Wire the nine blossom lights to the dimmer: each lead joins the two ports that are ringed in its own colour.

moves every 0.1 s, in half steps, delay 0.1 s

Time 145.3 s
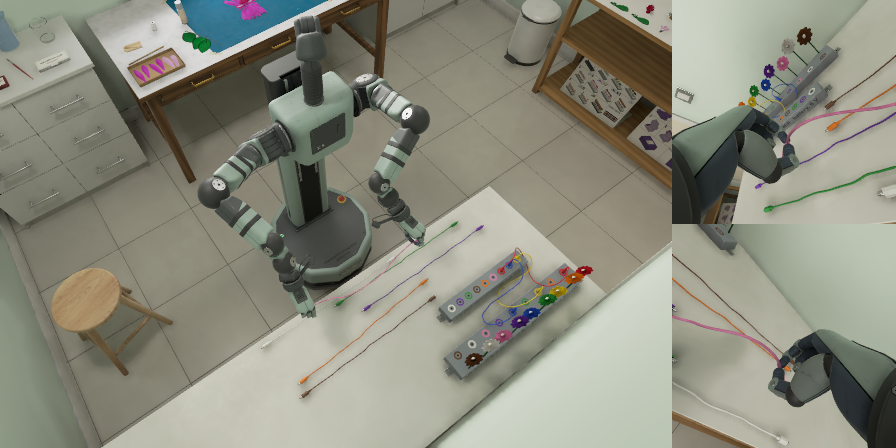C559 R469859385508600494546491411000t515530591i516545592m505537556r491536549e403780446 L557859443517597483424523560000t514470590i516455592m506463556r491464550e554778510

R509482527514504470500 L498482514473488518500
R508488525514504470500 L498488513472486519500
R508492525514504470500 L499494512472486519500
R508494525514504470500 L500498513472486519500
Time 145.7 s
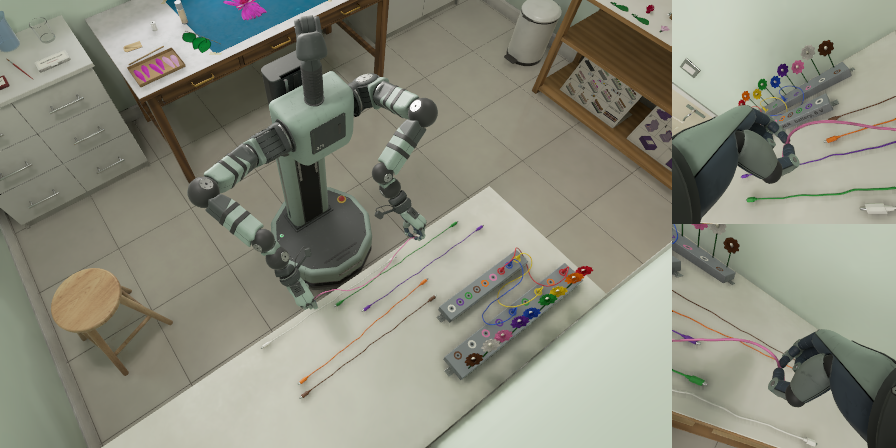C559 R472854391529595504541492409000t515530591i516545592m505537556r491536549e394785450 L556854445505593464415523547000t514470590i516455592m506463556r491464550e560776515

R508496525514506470500 L500496513473486517500
R509496527514506470500 L499496512473488517500
R508496525512504471500 L498498513472488519500
R508496525512504471500 L498498514472486519500e505508502
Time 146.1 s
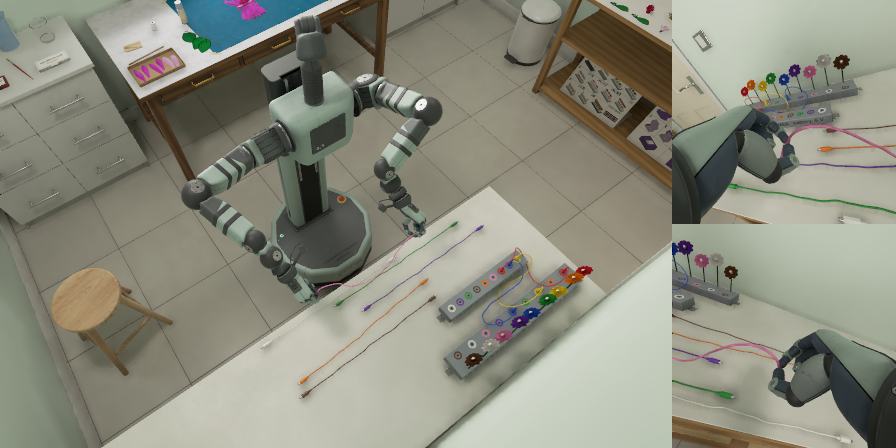C559 R475853396551585513535493407000t515530591i516545592m505537556r491536549e386792453 L556853446498584445408519534000t514470590i516455592m506463556r491464550e564778518

R509498527514504470500 L500496513471486517500e494498497
R509498527514504470500 L498496510471486517500e486494491
R508498525515504472500 L497496511473486518500e482494487
R510496524515504472500 L498498513473486518500e476496483
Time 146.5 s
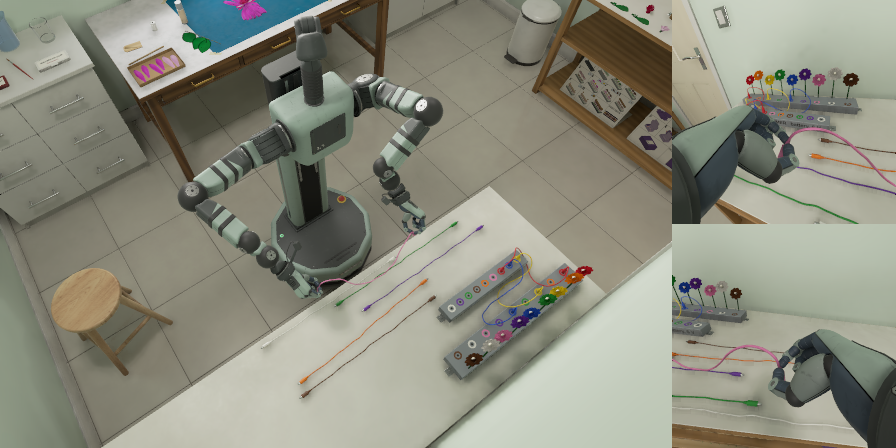C559 R478852402571568519530496405000t515530591i516545592m505537556r491536549e380801457 L555852448493567426402510519000t514469590i516455592m506463556r491464550e563777516

R510498524513504473500 L499498512473488517500e472498481
R507498521509504478500 L500498509478490514500e475502482
R504498516507504483500 L499496507485492510500e481504485
R503498510 L498498505492494506500
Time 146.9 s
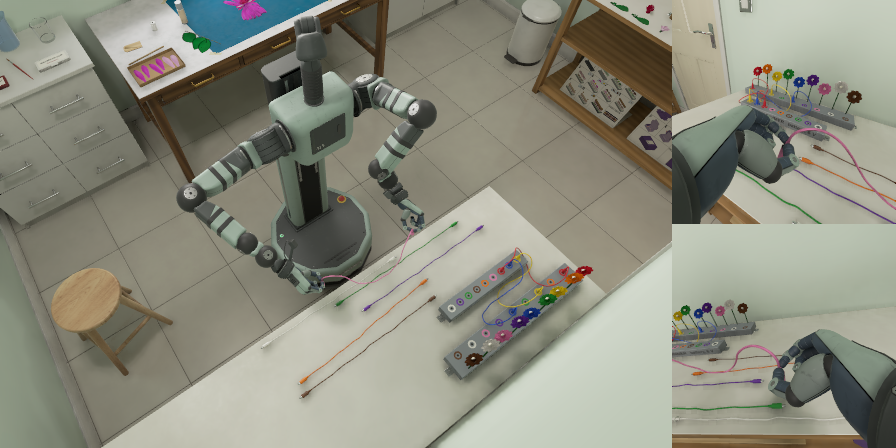C559 R480851406582553522527499404000t515530591i516545592m505537556r491536549e378805459 L555852449492553416401502511000t514469590i516455592m506463556r491464550e558777514

R503498505 L499500503496498502500
L501500502
hold
hold
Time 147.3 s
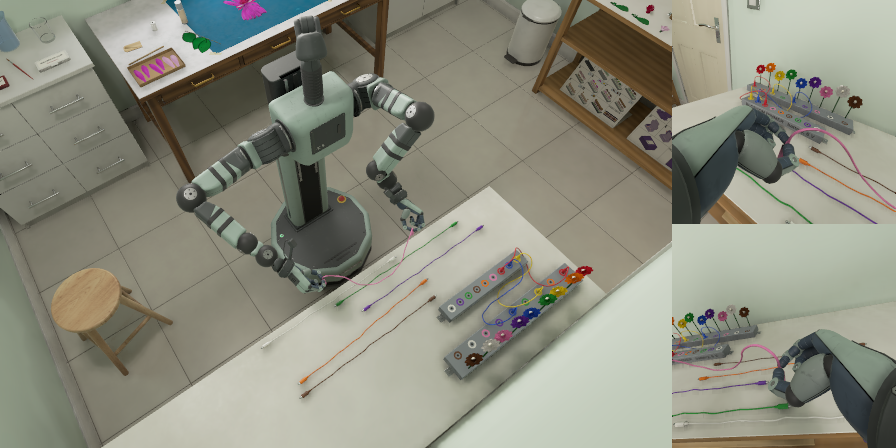C559 R481851407584550522526500403000t515530591i516545592m505537556r491536549e378805459 L555851449493549413400500509000t514469590i516455592m506463556r491464550e557778512

hold
hold
hold
hold
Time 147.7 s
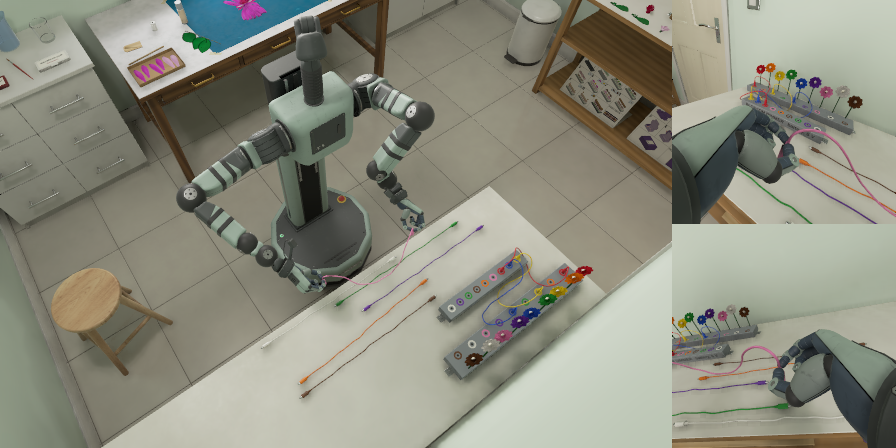C559 R480851407584550522526500403000t515530591i516545592m505537556r491536549e378805459 L555851449493549413400500508000t514469590i516455592m506463556r491464550e557778512

B503501500
B511503500
B523505499
B533508499
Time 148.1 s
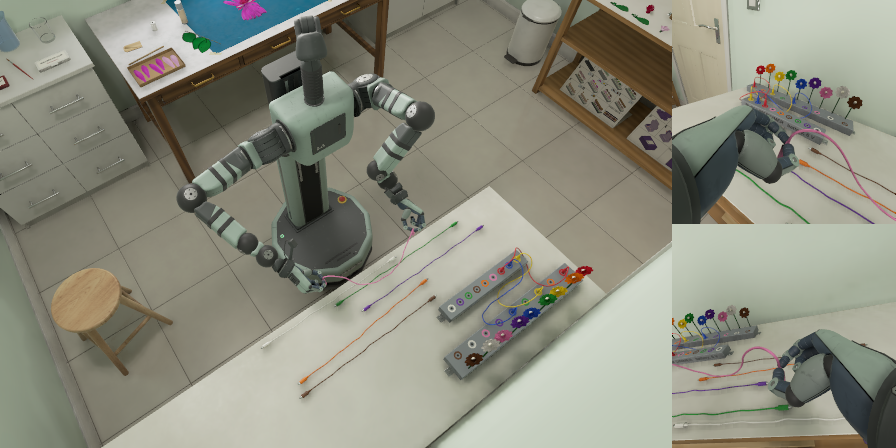C559 R481851406584550522526500403000t515530591i516545592m505537556r491536549e380805458 L556851449493549413400500509000t514469590i516455592m506463556r491464550e559778511

B541510499
R504500500 B547512499
B550512499
B550512499
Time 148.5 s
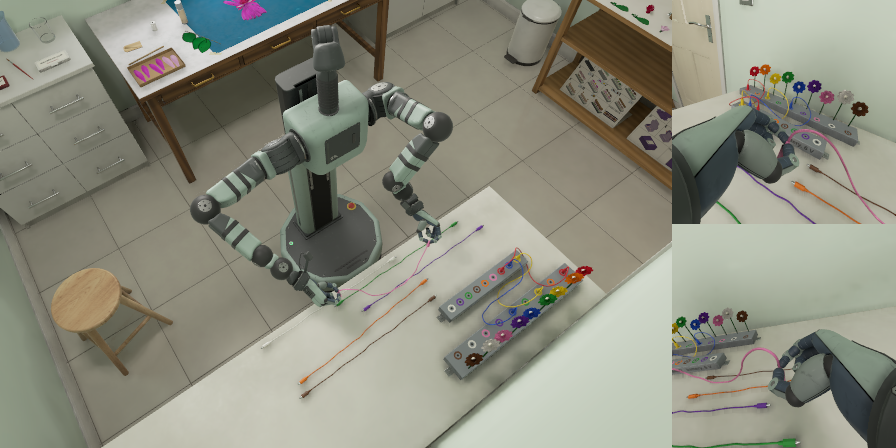C559 R495851394584550522526500403000t515530591i516545592m505537556r491536549e393805446 L569852436492550413400500509000t514469590i516455592m506463556r491464550e572778499

B548512500
B544511500
B537509499
B528507499
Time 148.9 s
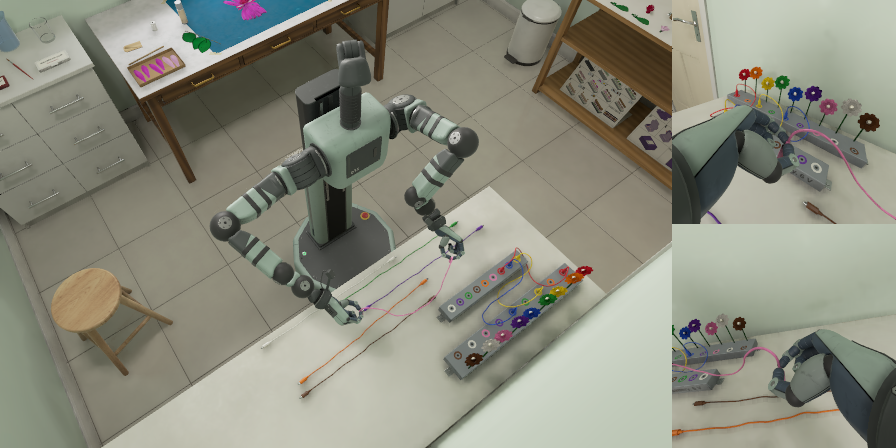C559 R512852379584550522525500403000t515530591i516545592m505537556r491536549e409805432 L586852421492550414400500509000t514469590i516455592m506463556r491464550e588778484

B518504500
hold
hold
hold
